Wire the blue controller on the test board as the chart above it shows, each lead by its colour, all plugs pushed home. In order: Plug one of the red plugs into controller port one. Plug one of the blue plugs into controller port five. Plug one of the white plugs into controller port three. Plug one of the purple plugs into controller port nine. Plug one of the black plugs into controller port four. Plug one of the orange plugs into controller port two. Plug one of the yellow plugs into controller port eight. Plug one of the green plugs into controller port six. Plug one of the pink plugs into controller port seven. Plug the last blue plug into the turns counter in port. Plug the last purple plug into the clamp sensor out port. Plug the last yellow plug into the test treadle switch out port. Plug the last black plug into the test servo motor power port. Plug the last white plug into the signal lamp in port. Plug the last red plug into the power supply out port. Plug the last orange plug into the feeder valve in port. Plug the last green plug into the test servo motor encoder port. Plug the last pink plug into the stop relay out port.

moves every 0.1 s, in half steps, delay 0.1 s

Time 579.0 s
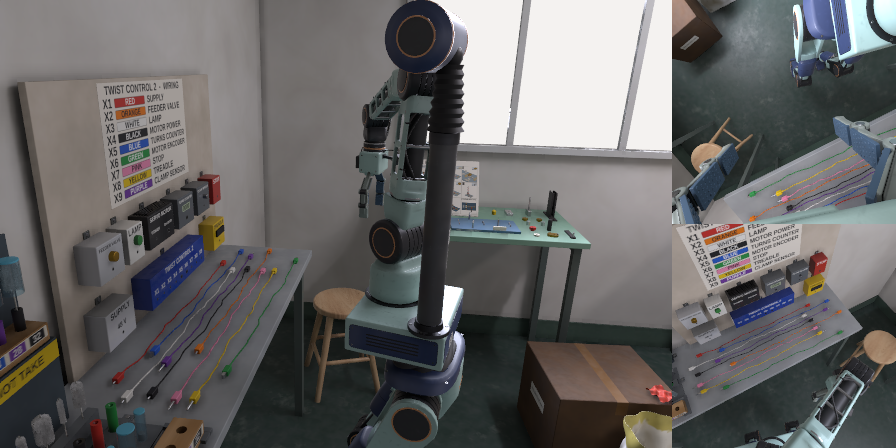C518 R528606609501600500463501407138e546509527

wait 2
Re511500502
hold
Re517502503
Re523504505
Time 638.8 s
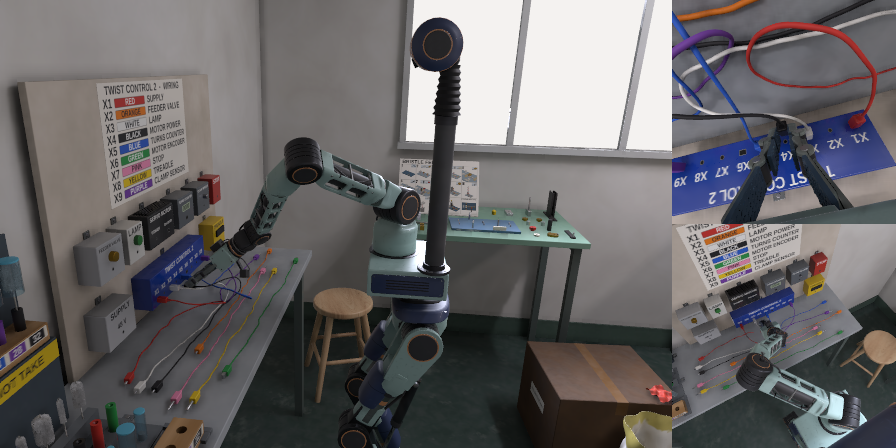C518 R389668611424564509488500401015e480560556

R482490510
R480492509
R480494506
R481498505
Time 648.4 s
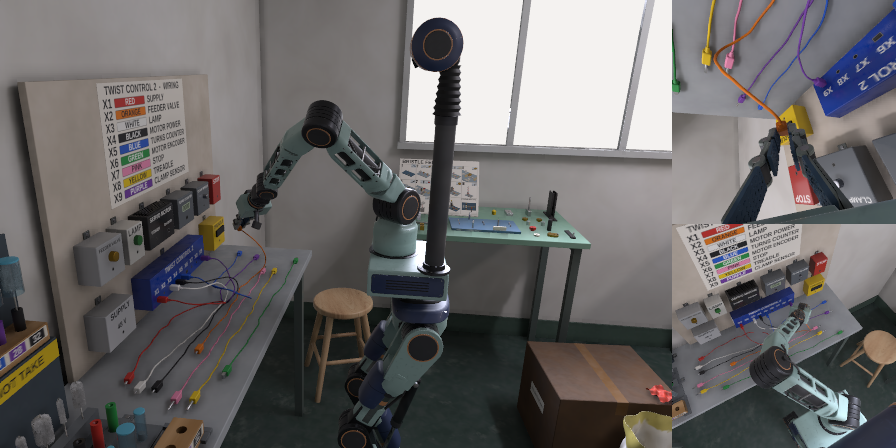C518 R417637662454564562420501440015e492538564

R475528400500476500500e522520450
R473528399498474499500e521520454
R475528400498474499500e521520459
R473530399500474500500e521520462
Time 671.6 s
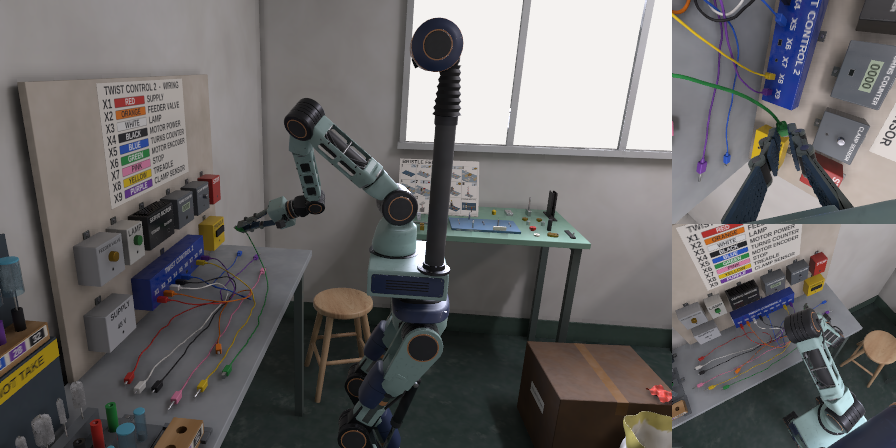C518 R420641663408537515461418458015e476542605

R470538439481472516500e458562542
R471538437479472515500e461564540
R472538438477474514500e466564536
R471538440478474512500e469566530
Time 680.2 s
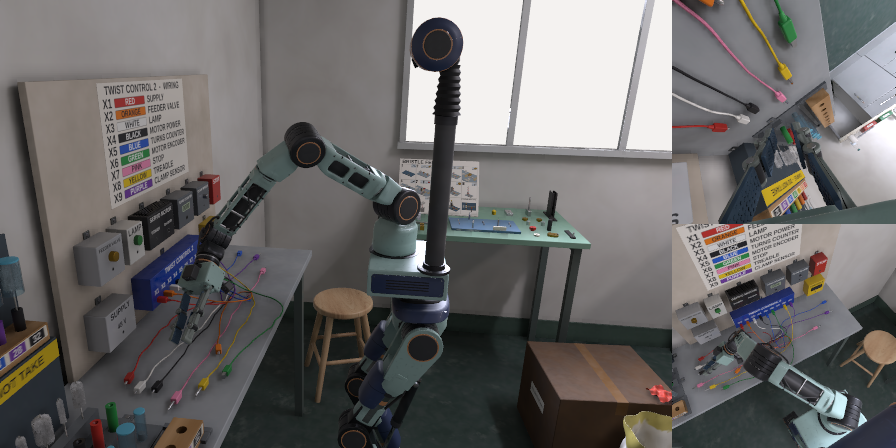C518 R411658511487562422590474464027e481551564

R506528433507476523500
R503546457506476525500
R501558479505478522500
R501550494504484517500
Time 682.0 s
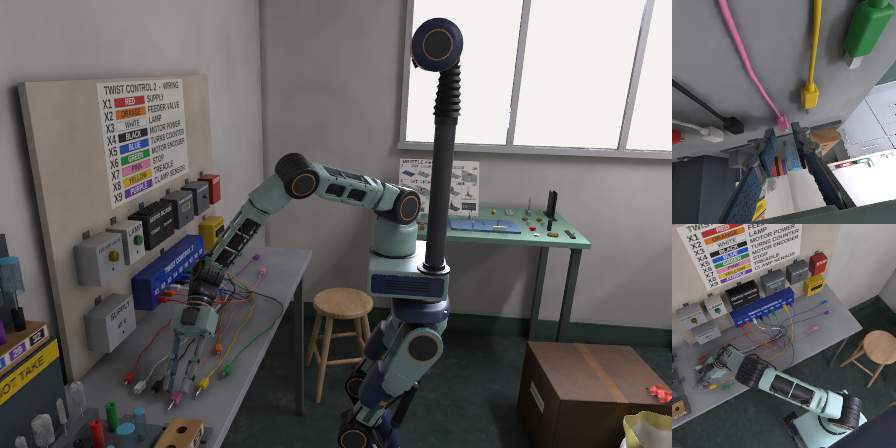C518 R412680496491564424599500489027e476569554

R500506500
hold
R500500500
R500500500500500500473
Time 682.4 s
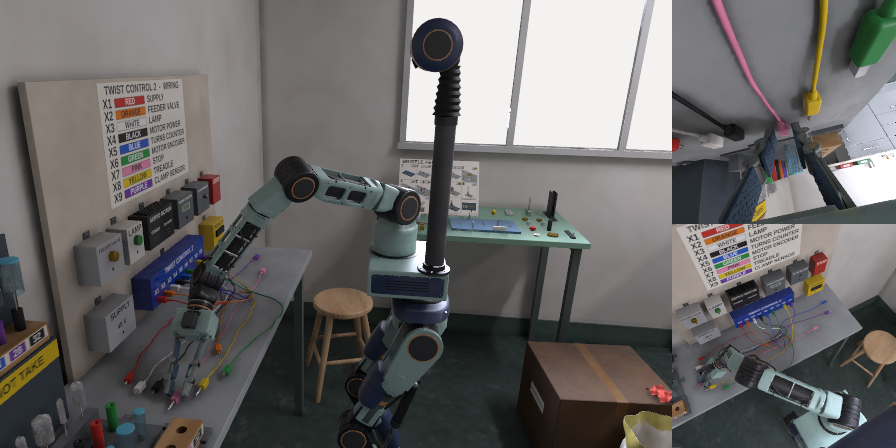C518 R412682496491564424599500489027e476571554

hold
R500500500
hold
hold
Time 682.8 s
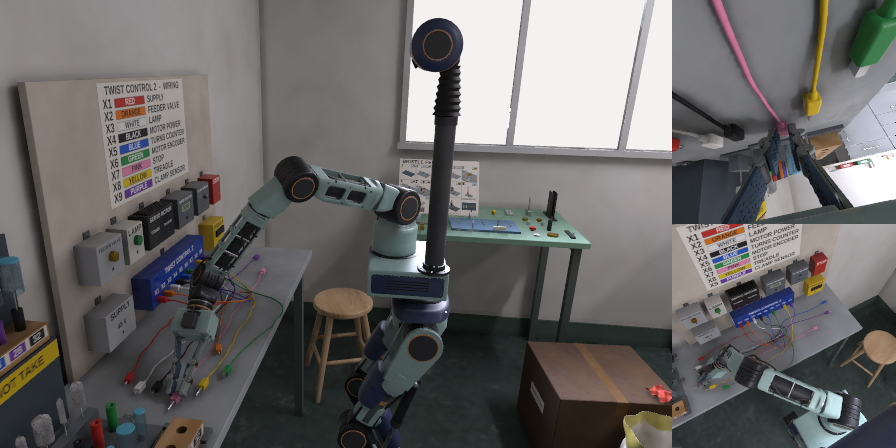C518 R412682496491564424599500489015e476571554

hold
hold
hold
R497488501500502500500
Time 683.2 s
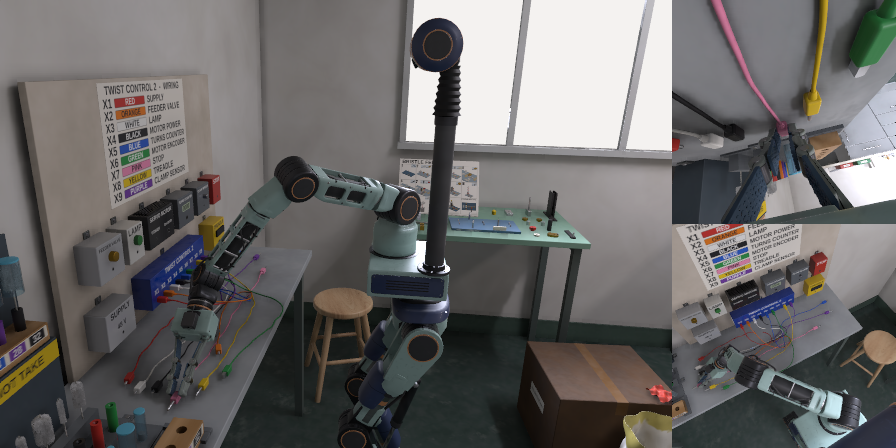C518 R412682496491564424599500489015e476571554

R494472501500506500500
R493450507500510500500
R491436515500514500500
R492428532500520500500
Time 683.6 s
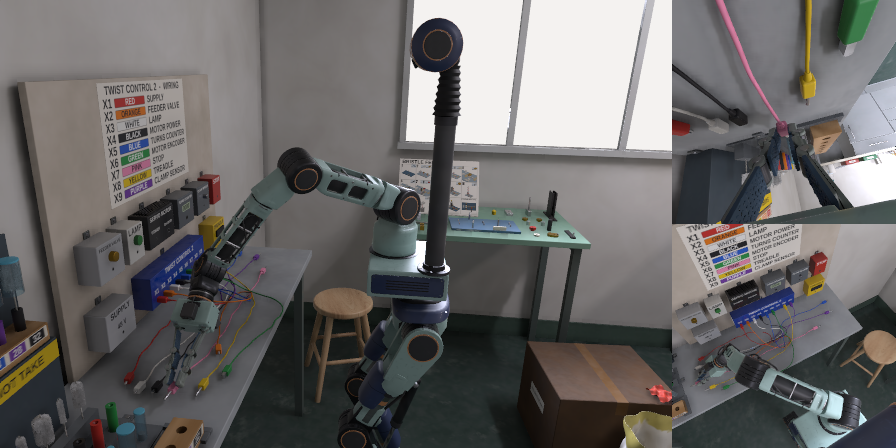C518 R411674497486564424598500482015e478565555

R495428551501522498500
R498428564501522498500e536428522
R499430574500522500500e538430526
R500432575500522500500e539432531
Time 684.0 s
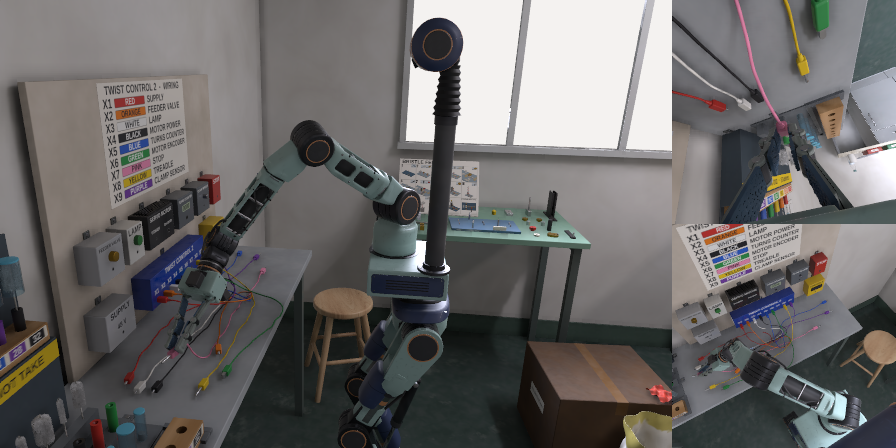C518 R410656511472564428593500464015e488545561

R501432578501524498500e542434535
R501430578501524498500e546436540
R499432577500522500500e546442540
R499438577500522500500e546450540
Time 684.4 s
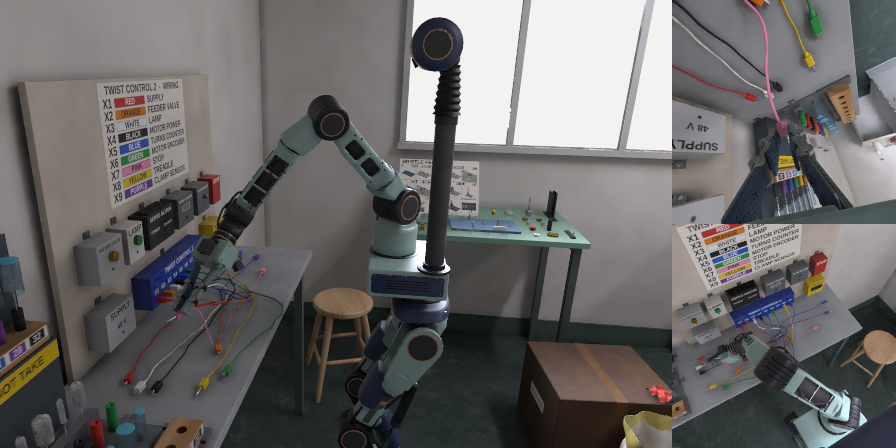C518 R410642526461564434586500449015e495534567

R500446580500524500500e543454541
R500468587500524500500e530466535
R499492593500524500500e515480528
R498514598501524498500e502494520
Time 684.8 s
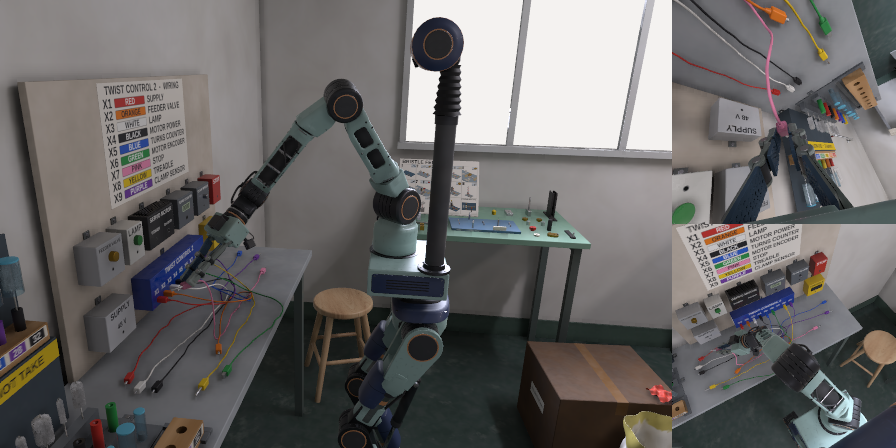C518 R410633545450564442576500435015e504524575

R501524602501524498500e491500515
R501528602500524500500e484504514
R501530602500524500500e481508512
R502528600500524500500e478510510
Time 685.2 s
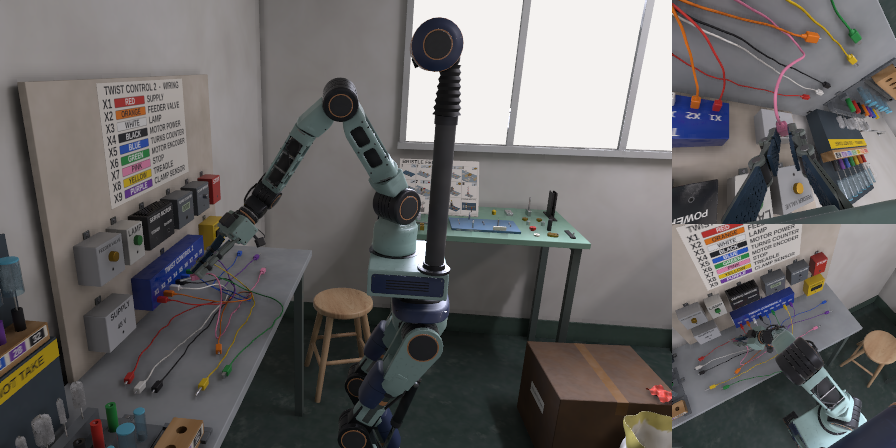C518 R410638567440564452562500422015e503524579

R501528602501524498500e475512510
R501528602501524498500e472514511
R501528602500526500500e468518513
R501528602502526501500e466520514
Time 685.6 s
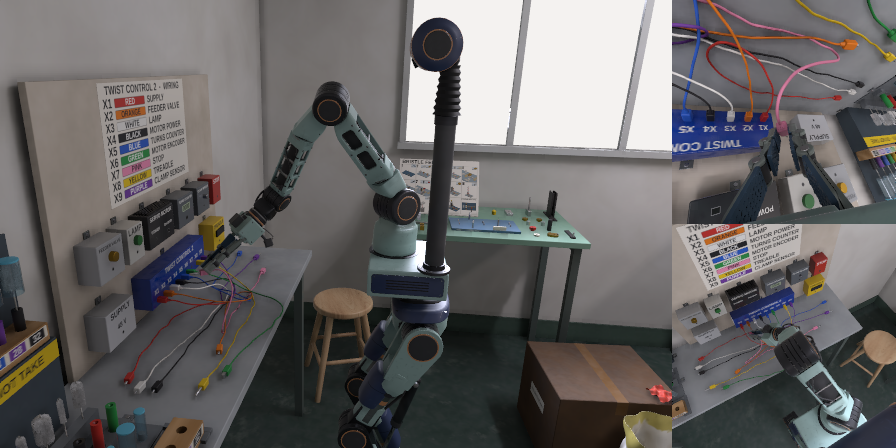C518 R410644589433564463547499412015e497526582

R501528602502524501500e464524516
R501528602500524500500e463526517
R501528602500524500500e461526521
R502526600500524500500e461528521
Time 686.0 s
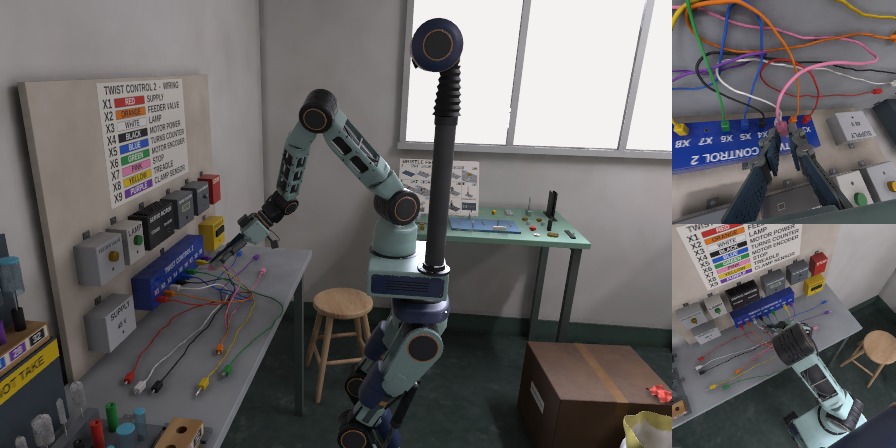C518 R410651615426564478528500404015e486533587

R501526597501524498500
R499528593501524498500
R494530586502524501500
R480534563502524501500
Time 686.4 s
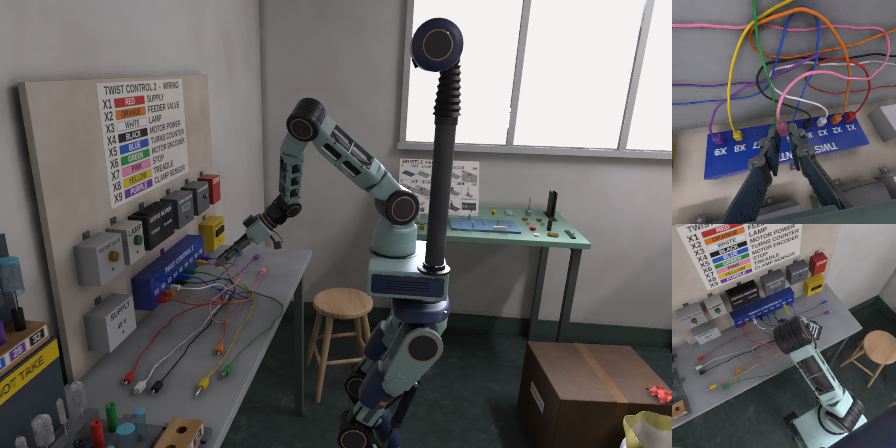C518 R410656633424564490513499401015e480538592

R468536541500526500500e468542487
R459536521500524500500
R456536510503522499500
R465528504501516498500
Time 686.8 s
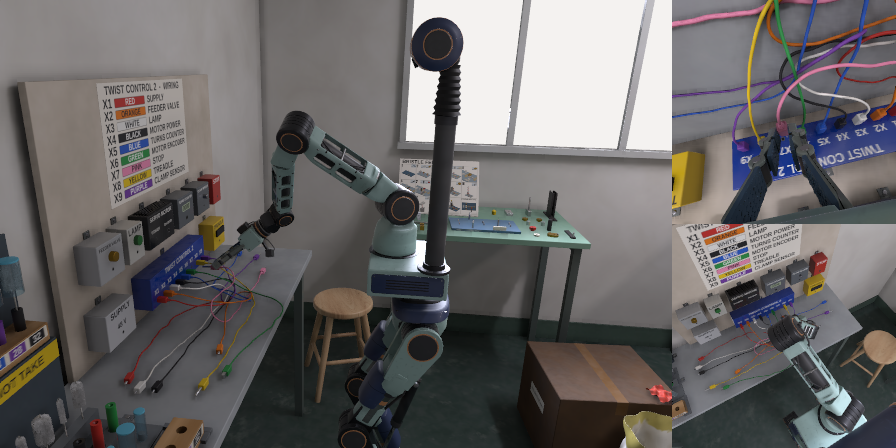C518 R402665642423564504495500400015e473547591

R478516498500510500500
R489508498
hold
hold
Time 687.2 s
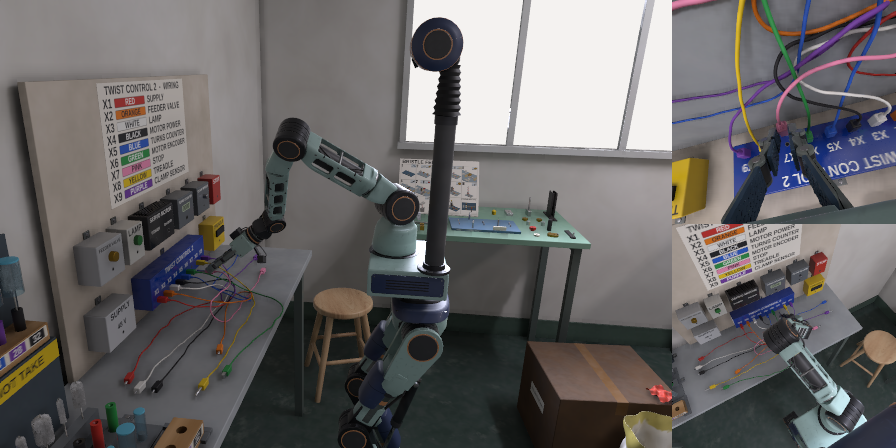C518 R398668642424564509488500401015e471551588

hold
R495492504
R489486510
R485486509
R481490507
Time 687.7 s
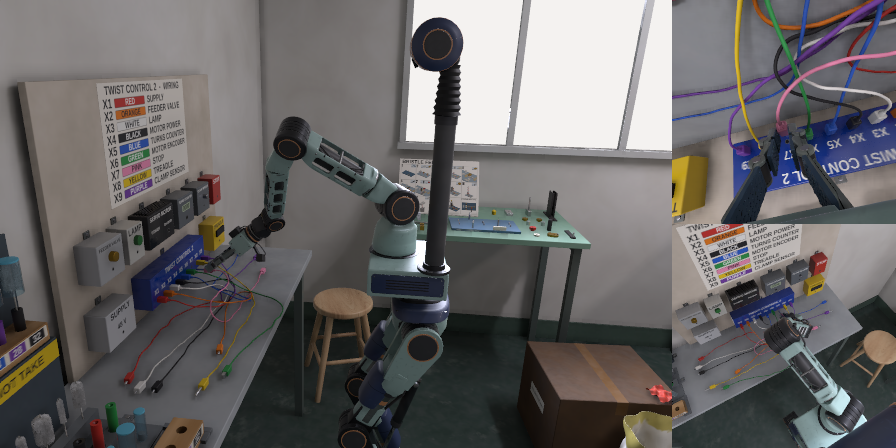C518 R397666643424564509488500401015e471550589

R481496505
R480498502
R475500503
R470500503e494512499
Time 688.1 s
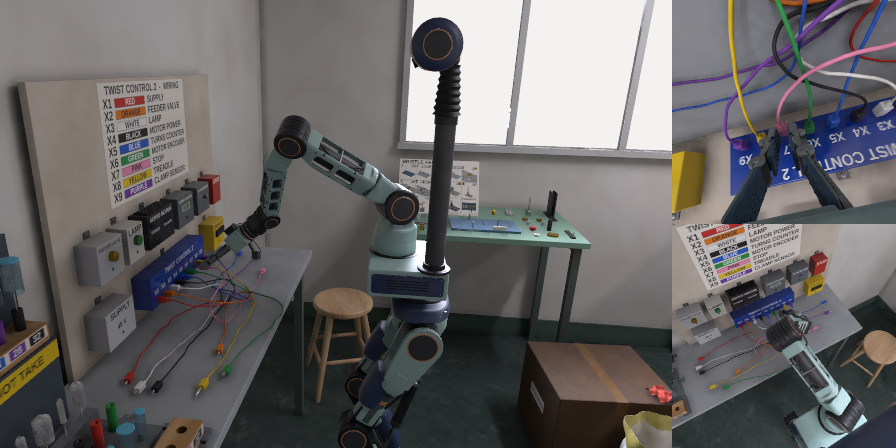C518 R393665644424564509488500401015e471550591

R469500504
R466500502
R467500503
R465500504
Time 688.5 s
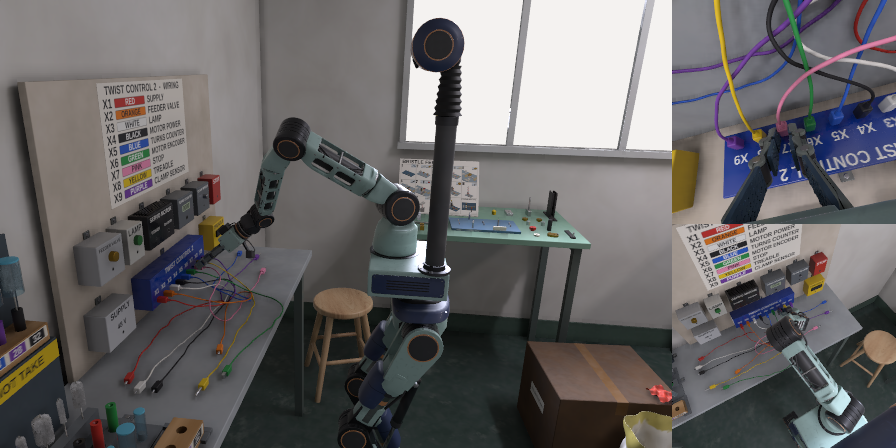C518 R388665645425565509488500401015e470551592

R475500503
R483498501
hold
hold
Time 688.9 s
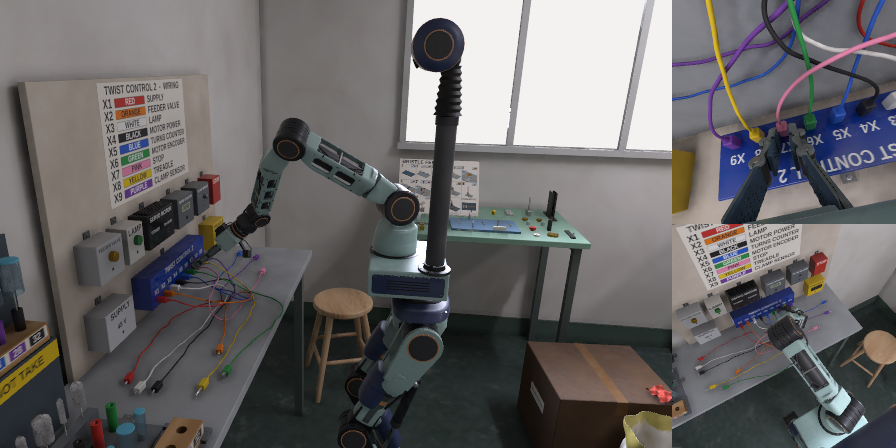C518 R386665645425566509488500401015e470552593

R493498500
R503498499501500503500
R504498498
hold
hold
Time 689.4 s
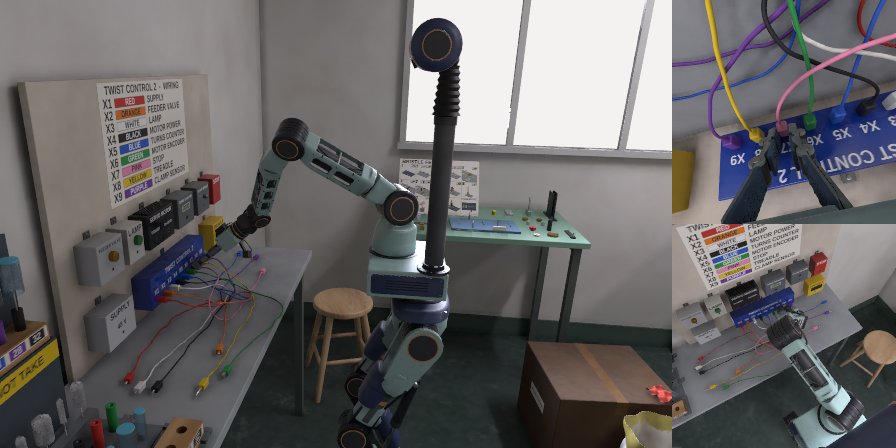C518 R386665645425565509488500401015e470552592

R503498499499500502512
hold
hold
hold
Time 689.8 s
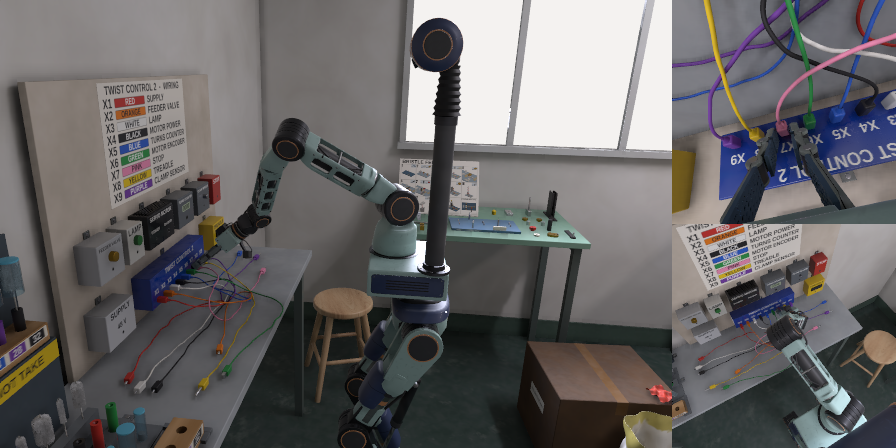C518 R386665645424564509488500401027e470552592

hold
hold
R510492499
R523480498
R538466495500504500500
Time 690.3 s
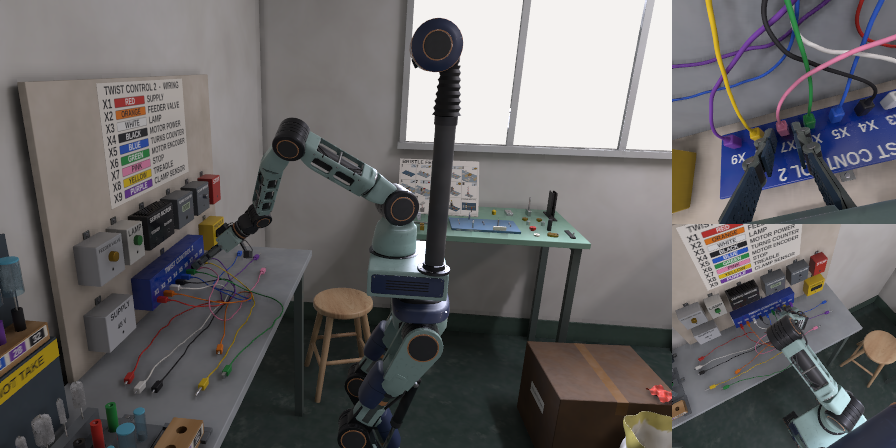C518 R388664645424564509488500401027e472549592

R549456497500508500500e539452479
R549452504501518498500e543452472
R541458521500528500500e538460472
R528478543500534500500e520484479
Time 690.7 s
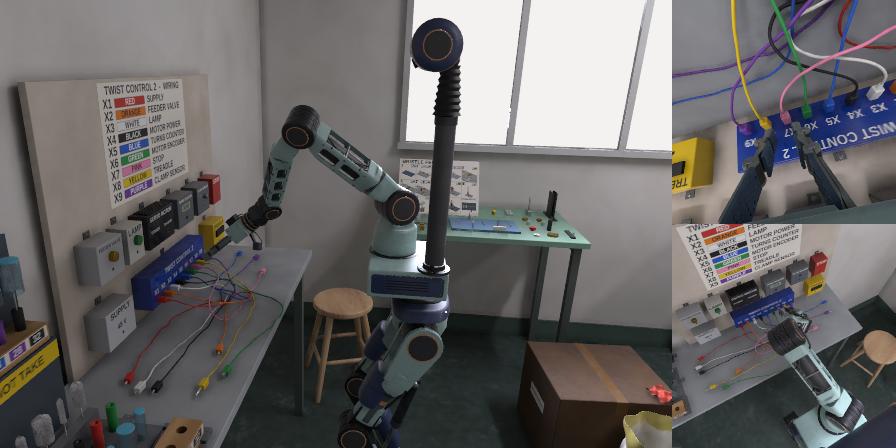C518 R397654645425564517478500402027e480539587

R517494564498536499500e500504488
R511502577500536500500
R510504583500538500500
R507504584500538500500
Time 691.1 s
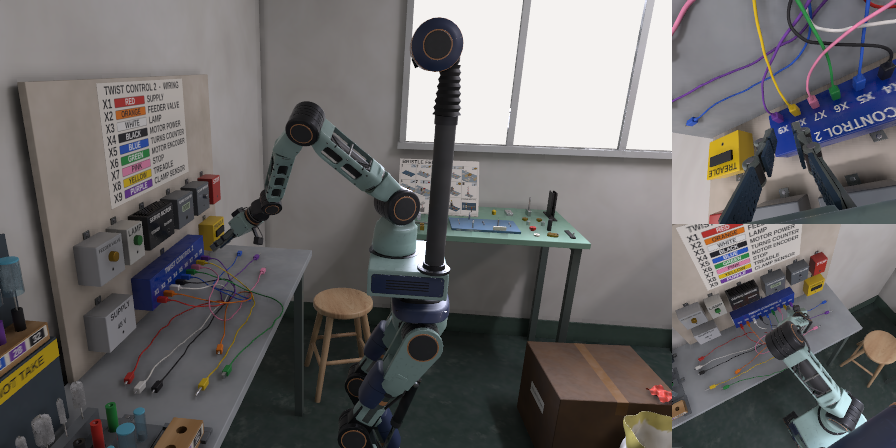C518 R401653657432565534456500410027e479541585

R508506582500538500500
R509506581503538499500
R510506583502538501500
R510506583500538500500
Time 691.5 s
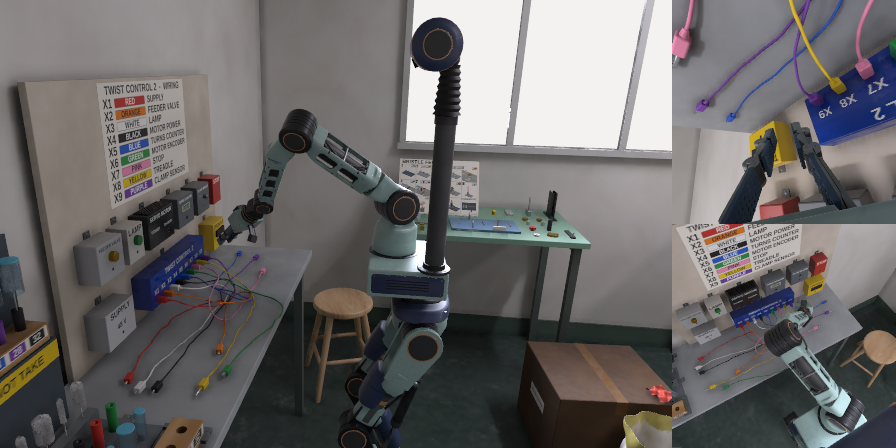C518 R403654678446565554429500429027e473548587

R508504582500538500500
R509504581502536501500
R509506581502536501500
R509506581500538500500
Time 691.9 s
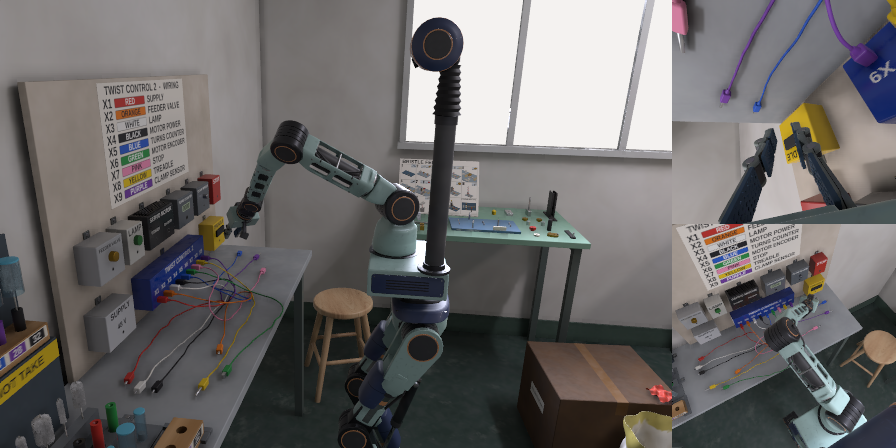C518 R404655695461564566414500449027e468554591

R507508580501538498500
R504520566501534498500
R501534555502532501500e473568533
R498550534502526501500e475574525
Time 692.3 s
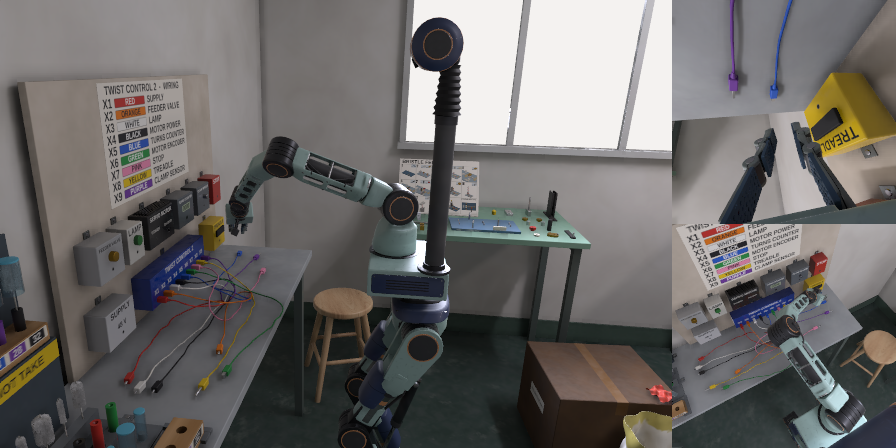C518 R406658712482565574403501476027e462567598

R493560515502522501500
R493552503502516501500
R496536500500508500500
R500516500500504500500
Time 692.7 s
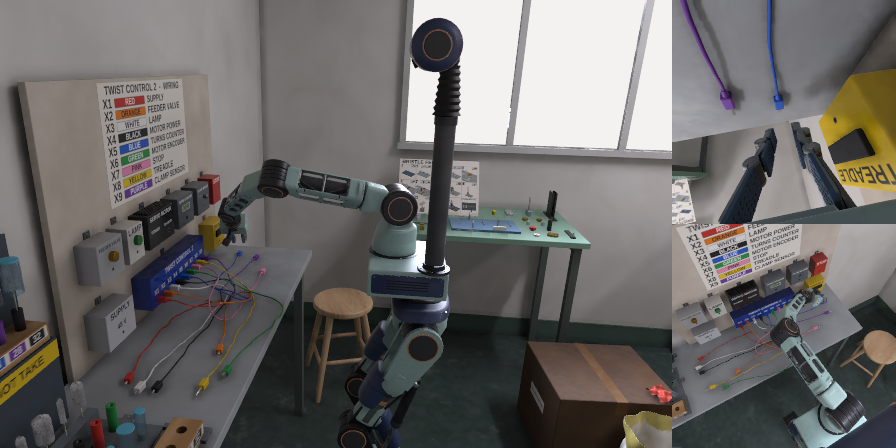C518 R405669716495564577400500493027e457583602

hold
R498498499
hold
hold
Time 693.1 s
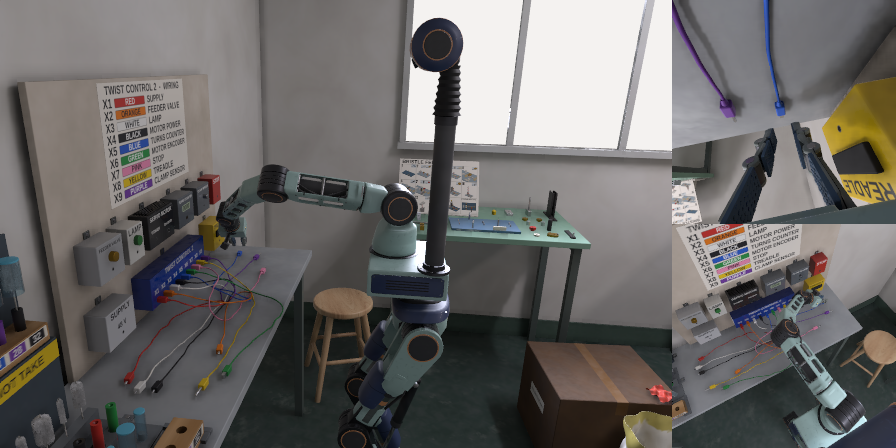C518 R405671716496564577400500495027e456585602

hold
R500508504
R497518508
R498528511
R501532510
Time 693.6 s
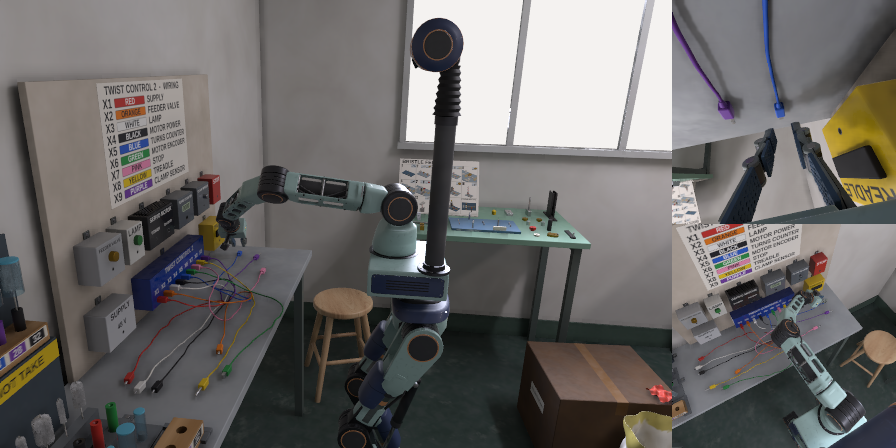C518 R404673717496564577400500495027e456587603

R499532506
R499528502
R500520500
R500514500
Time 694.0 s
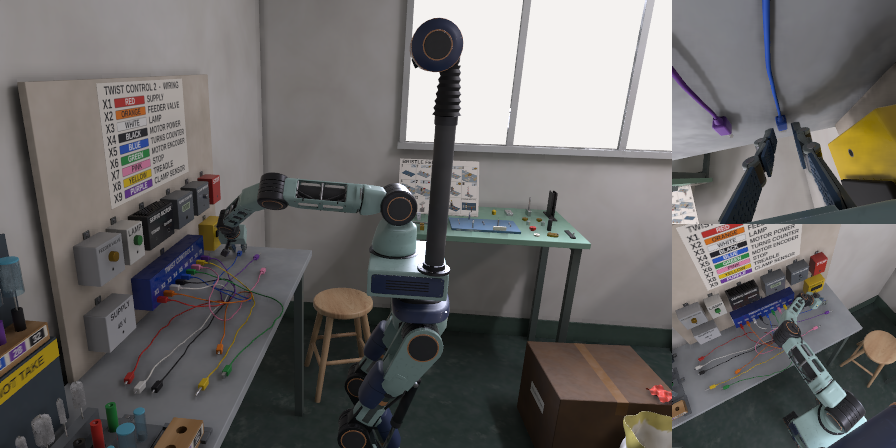C518 R404680719497564577400500495027e456592605

hold
hold
R502500501500500500473
hold
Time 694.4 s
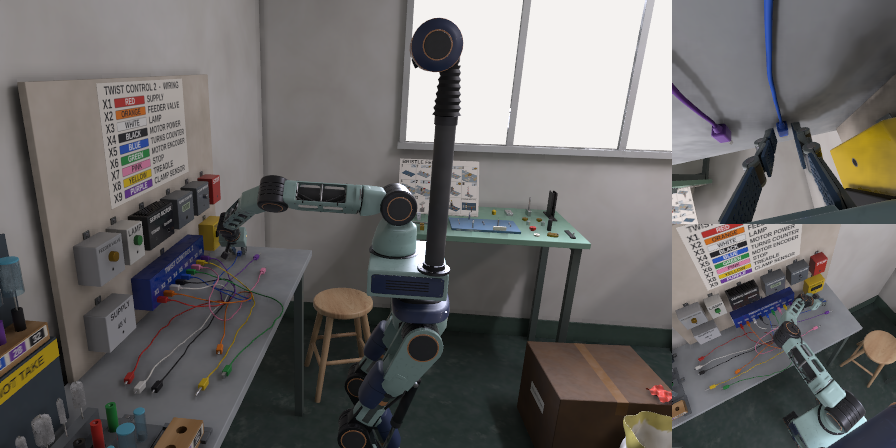C518 R404682719496564577400500495027e456594606

R500500500
hold
hold
hold
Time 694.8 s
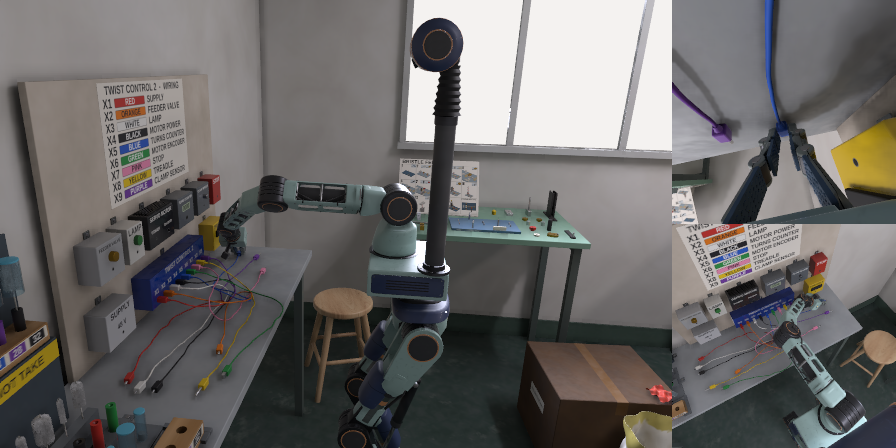C518 R404682719496564577400500495015e456594606

hold
hold
R506488499501498503500
R511472497500494507500
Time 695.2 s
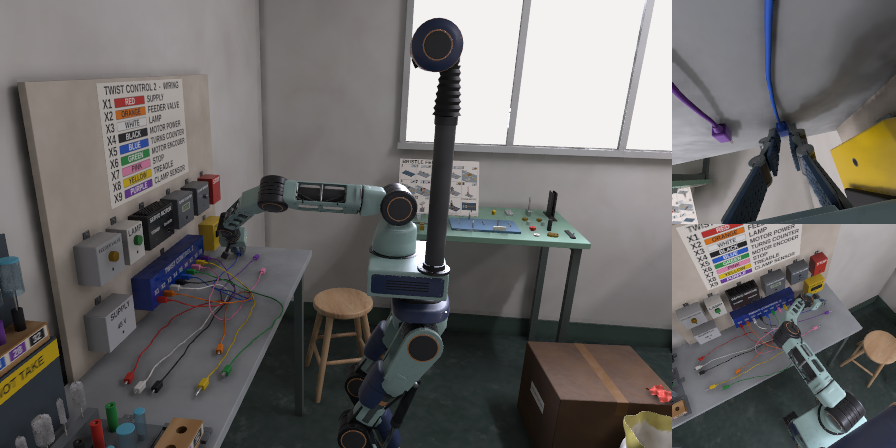C518 R405682719496564577400500495015e456594606

R517448496499488513500
R524434491498486515500
R529430483496482518500
R528434473495480523500
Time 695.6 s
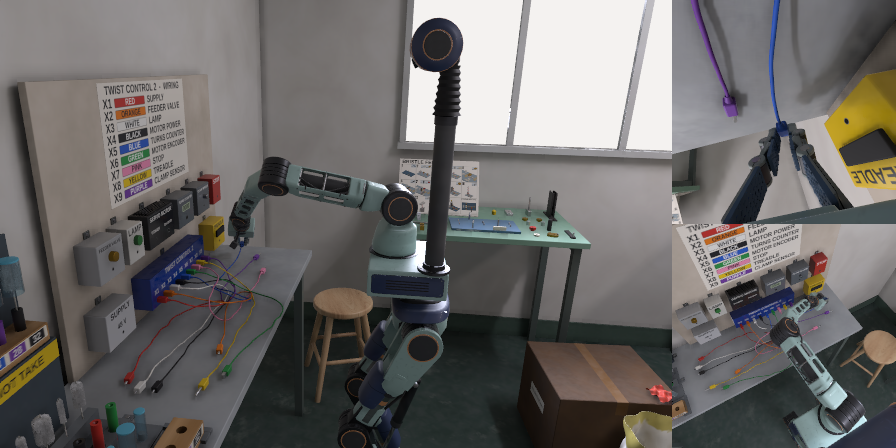C518 R409670717482564575402489485015e458580601

R530436467493478526500
R530438462493476526500
R530440462490474527500e562392541
R528440463489474526500e569400552
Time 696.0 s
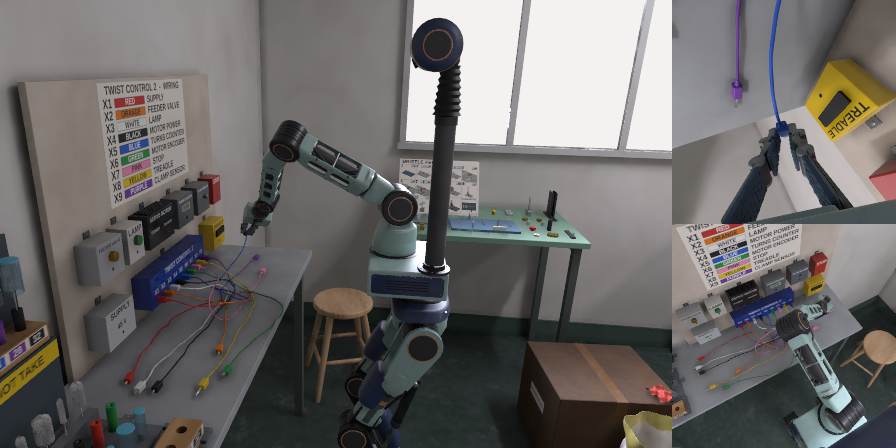C518 R416655709457561567410469469015e467554603

R528438463489474526500e578406560
R528440463487474525500e582420562
R529438461484474526500
R527438460484474526500
